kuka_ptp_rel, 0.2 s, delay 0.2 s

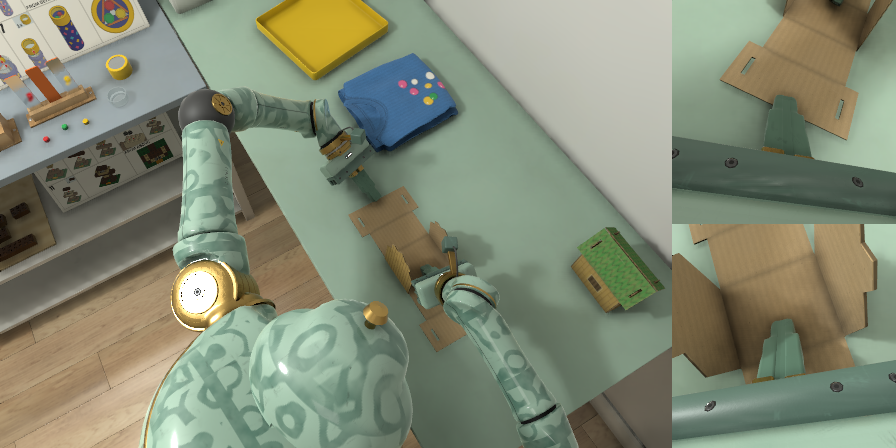R joints 72 6 -77 94 73 -73 -153, 477 158 17, 15 60 -79, 97 -24 0, 0. L joints -59 116 27 80 -18 69 -145, 501 364 15, 13 -81 -57, -99 -15 -1, 0. Torso joints 197. Base. Camera 136 -85 1058, 22 38 -90, 80 -59 -5

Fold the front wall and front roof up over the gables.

R: GRIP(0.1)
L: PTP_REL {A1 2.58, A2 -0.55, A3 -0.90, A4 1.48, A5 -1.00, A6 -0.30, A7 1.77}
L: GRIP(0.1)
